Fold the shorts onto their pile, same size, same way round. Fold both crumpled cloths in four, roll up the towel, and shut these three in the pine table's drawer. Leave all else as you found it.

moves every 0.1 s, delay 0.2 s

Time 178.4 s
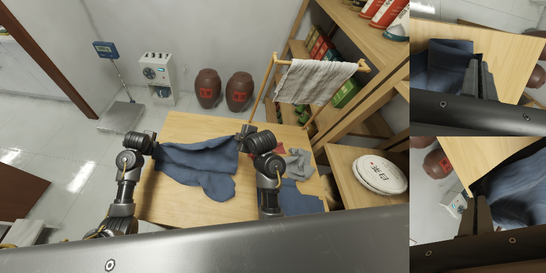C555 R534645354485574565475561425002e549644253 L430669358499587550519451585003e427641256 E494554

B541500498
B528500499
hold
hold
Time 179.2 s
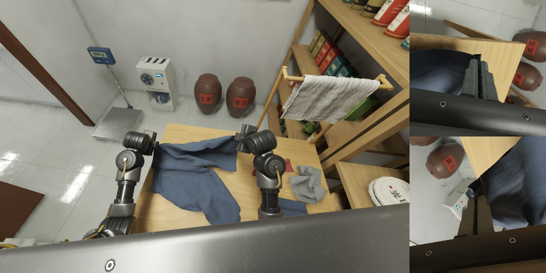C554 R534645355485574565475561425002e549644254 L430669358499587550519451585003e427641257 E494554

hold
hold
R501502500499500500500 L501500499499500500500
R502506503497500499500 L501502500498500500500
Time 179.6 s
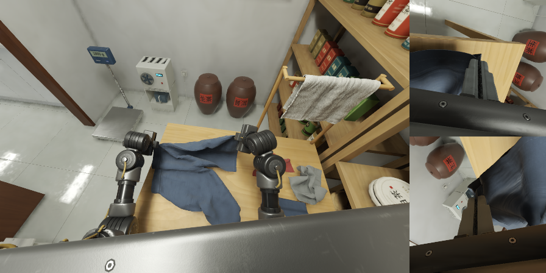C555 R534645354485574565476561425002e549644252 L430669358499587549519452585003e427641255 E494554

R503512508495500499500 L502505503497500500500
R504516510493500498500 L503507504496500500500
R506521513491500498500 L505509505494500500500
R507525514490500497500 L505510505493500500500
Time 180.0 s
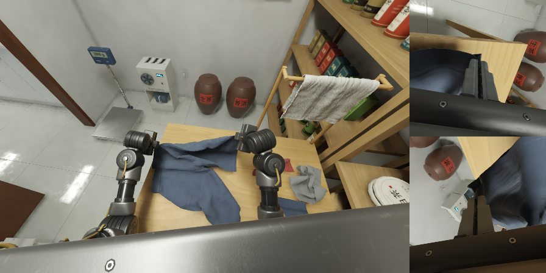C554 R534647356485576563476559423002e549644255 L430670358499588548519453586003e427641257 E494554

R508527516489500497500 L506512505492500499500
R509528516489500497500 L505512506492500499500
R508527516489500497500 L506512505492500500500
R508527516489500497500 L505510505493500500500
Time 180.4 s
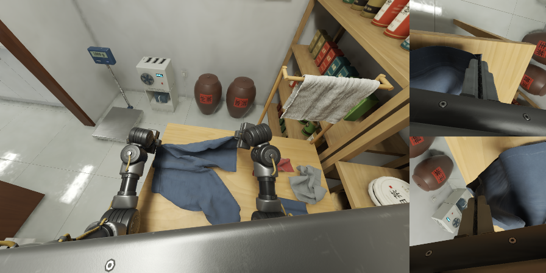C554 R537656361488584553478550416002e550643262 L432673360500591541518460590003e428639262 E494554

R507526515489500497500 L505511505493500500500
R508526515489500497500 L505510505493500499500
R508526516489500497500 L505511505492500500500
R508527516489500497500 L505511505492500500500
